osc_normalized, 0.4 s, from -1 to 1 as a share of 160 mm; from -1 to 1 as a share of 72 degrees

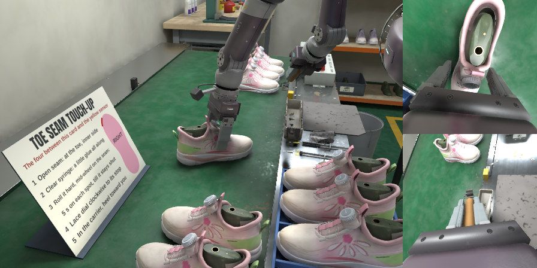R 388 -256 156, 45 -52 -73, -85 -50 -18, 22. L 526 61 47, 13 13 -98, 68 -73 0, 83. Base. Camera 197 871 512, 37 -81 -46, -91 -42 0

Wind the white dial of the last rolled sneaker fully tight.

[-0.478, -0.258, -0.151, -0.215, 0.014, -0.184, 0.74, -0.058, -0.056, 0.296, 0.135, -0.144, 0.002, -0.76, 0.000, 0.000, 0.000]
